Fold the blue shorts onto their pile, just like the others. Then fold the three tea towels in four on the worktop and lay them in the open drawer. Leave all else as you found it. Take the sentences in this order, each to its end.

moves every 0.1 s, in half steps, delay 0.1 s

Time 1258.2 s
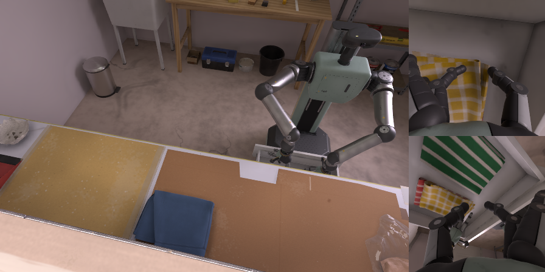C553 R624839452513599506453501588029t500476645i523602630m500522647r477603629e585741511 L695883456509598520598495479041t500530645i523398629m500472647r477401632e746769461

hold
L499498502499500496500t500498500m500502500
L497498503498500492500t500495500m500506500
L496498501
L496498501t500495500m500506500
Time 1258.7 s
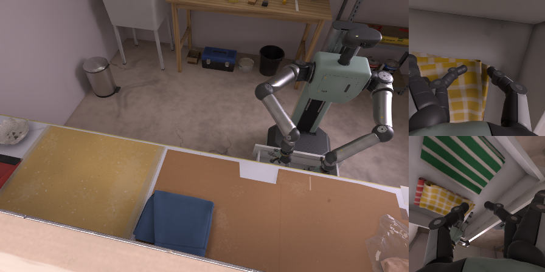C553 R624839452513599506453501588029t500476645i523602630m500522647r477603629e585741511 L694883456512597519597492479035t500528645i523398629m500475647r477401632e743769461

L497500503t500495500m500506500
L495500504t500495500m500506500
L494500502t500495500m500506500
L494500502t500495500m500506500
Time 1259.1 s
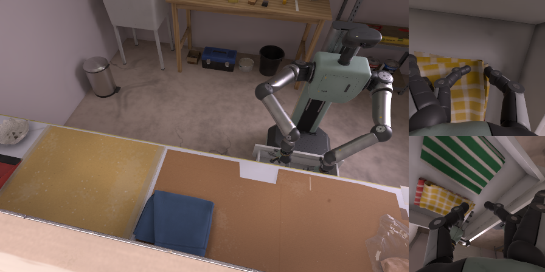C553 R624839452513599506453501588029t500476645i523602630m500522647r477603629e585741511 L693883456513597519597492479023t500522645i523398629m500482647r477401632e742770462

L497500503t500495500m500506500
L497498503t500495500m500506500
L495498504t500495500m500506500
L495500504t500495500m500506499
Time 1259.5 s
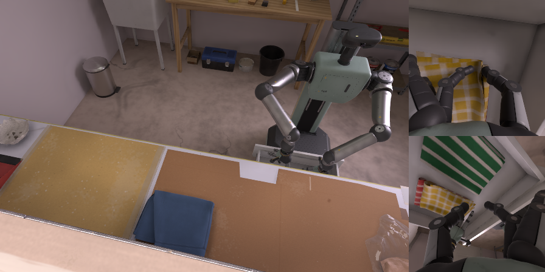C553 R624839452513599506453501588029t500476645i523602630m500522647r477603629e585741511 L692883457513597519597492479011t500517645i523398629m500489647r477401632e741770462

L497500503t500495500m500506499
Lt500495500m500506500
Lt500495500m500505500
Lt500495500m500505500
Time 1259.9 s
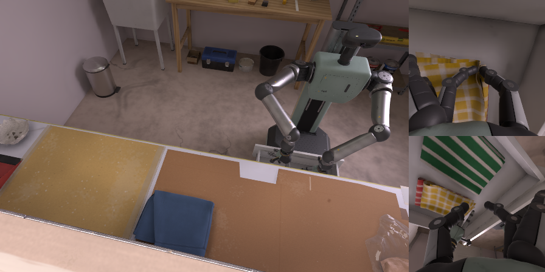C553 R624839452513599506453501588029t500476645i523602630m500522647r477603629e585741511 L691883457513597519597492479002t500513645i523398629m500494647r477401632e740770462

Lt500494499m500506499
Lt500490496i500502502m500515493r500498498
Lt500480490i500504503m500528483r500501500
Lt500473485i500506505m500538473r500504503
Li500506505m500537474r500505504
Li500506505r500504503
